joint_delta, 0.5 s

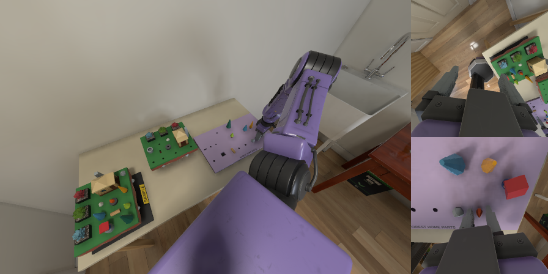R joints 151 59 -51 91 -3 -31 -50, 227 -662 33, 0 1 -100, -8 -100 -1, 29. L joints 153 85 46 117 54 132 -167, 400 389 342, 0 0 -100, 50 -87 0, 94. Torso joints 831. Base. Head -45 53. Camera 102 -54 718, 42 -43 -80, -71 -70 0

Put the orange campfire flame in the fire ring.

R495506505496497504500471 L500500500500500500501500 B500500500
